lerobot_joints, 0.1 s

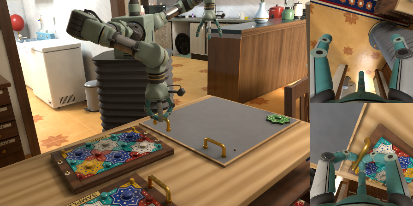R joints 46 111 -69 111 -103 75 -65, 235 -590 99, 3 2 -100, -71 -70 -3, 8, tips 0 -18 132, 9 6 130, -5 5 132. L joints 118 50 -95 112 -109 122 -69, 420 243 299, 0 0 -100, 0 -100 0, 142, tips 0 82 147, 71 -41 147, -71 -41 147. Torso joints 340. Base. Camera 394 -1505 507, -18 92 -34, 98 17 -6
{"right_j1.pos": 46.3, "right_j2.pos": 111.5, "right_j3.pos": -69.0, "right_j4.pos": 111.0, "right_j5.pos": -103.0, "right_j6.pos": 75.4, "right_j7.pos": -65.0, "right_grip.pos": 6, "right_thumb_x.pos": 0.0, "right_thumb_y.pos": -18.1, "right_thumb_z.pos": 132.2, "right_index_x.pos": 9.1, "right_index_y.pos": 5.5, "right_index_z.pos": 130.3, "right_middle_x.pos": -5.1, "right_middle_y.pos": 5.3, "right_middle_z.pos": 132.0, "left_j1.pos": 117.9, "left_j2.pos": 49.8, "left_j3.pos": -94.7, "left_j4.pos": 112.1, "left_j5.pos": -109.0, "left_j6.pos": 122.0, "left_j7.pos": -68.5, "left_grip.pos": 100, "left_thumb_x.pos": 0.0, "left_thumb_y.pos": 82.0, "left_thumb_z.pos": 146.6, "left_index_x.pos": 71.1, "left_index_y.pos": -41.0, "left_index_z.pos": 146.5, "left_middle_x.pos": -71.1, "left_middle_y.pos": -41.0, "left_middle_z.pos": 146.5, "t1.pos": 340.3, "forward.pos": 0.0, "left.pos": 0.0, "turn_left.pos": 0.0}

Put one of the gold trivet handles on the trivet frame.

{"right_j1.pos": 48.6, "right_j2.pos": 115.9, "right_j3.pos": -79.1, "right_j4.pos": 115.4, "right_j5.pos": -101.3, "right_j6.pos": 66.3, "right_j7.pos": -62.9, "right_grip.pos": 0, "right_thumb_x.pos": 0.0, "right_thumb_y.pos": -12.3, "right_thumb_z.pos": 129.3, "right_index_x.pos": 7.9, "right_index_y.pos": 3.8, "right_index_z.pos": 129.1, "right_middle_x.pos": -2.1, "right_middle_y.pos": -0.6, "right_middle_z.pos": 128.0, "left_j1.pos": 117.9, "left_j2.pos": 49.6, "left_j3.pos": -94.8, "left_j4.pos": 112.0, "left_j5.pos": -109.0, "left_j6.pos": 122.0, "left_j7.pos": -68.5, "left_grip.pos": 100, "left_thumb_x.pos": 0.0, "left_thumb_y.pos": 82.0, "left_thumb_z.pos": 146.6, "left_index_x.pos": 71.1, "left_index_y.pos": -41.1, "left_index_z.pos": 146.5, "left_middle_x.pos": -71.1, "left_middle_y.pos": -41.0, "left_middle_z.pos": 146.5, "t1.pos": 340.3, "forward.pos": 0.0, "left.pos": 0.1, "turn_left.pos": 0.0}
